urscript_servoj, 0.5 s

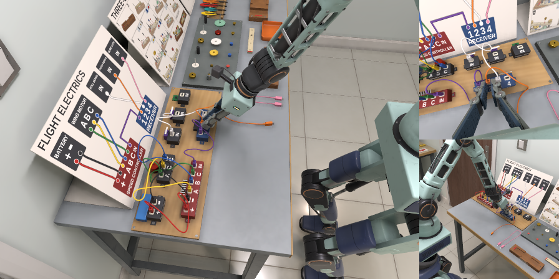R joints 1 36 -12 124 -44 -16 37, 565 -81 57, 54 -1 -84, 0 -100 1, 11. Torso joints 357. Base. Camera 478 473 764, 8 -57 -82, -99 -13 -1
servoj([0.0239, 0.6202, -0.2045, 2.1673, -0.7593, -0.2877, 0.6371])
rq_move(235)
set_torso([0.357])
set_base([0.000, 0.000, 0.0000])

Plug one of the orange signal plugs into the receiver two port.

servoj([0.0221, 0.6188, -0.2057, 2.1707, -0.7572, -0.2876, 0.6356])
rq_move(207)
set_base([0.000, 0.000, 0.0001])
